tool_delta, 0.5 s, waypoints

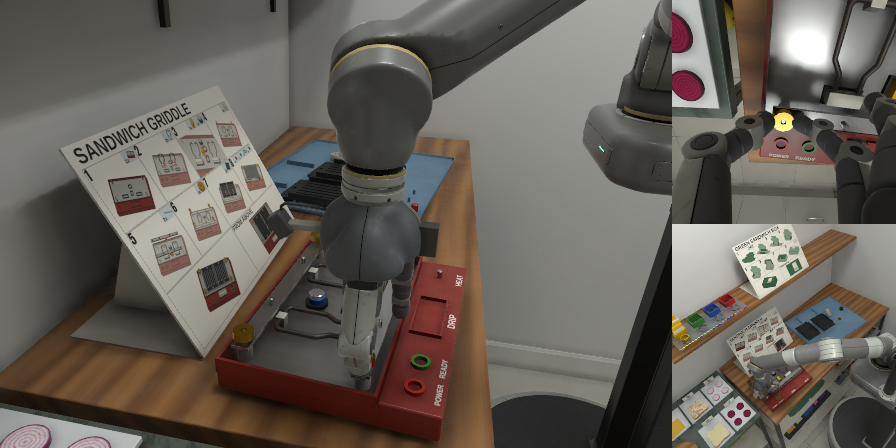R 40 356 455, 0 100 -2, 22 1 98, 18, tips 0 -22 176, 30 94 176, 0 19 178, -30 94 177. Base. Camera 1301, 1 42 91, 100 -3 0

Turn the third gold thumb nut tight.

R500500499500501542512t500494500i500507497m500506500r500507496 B500500500
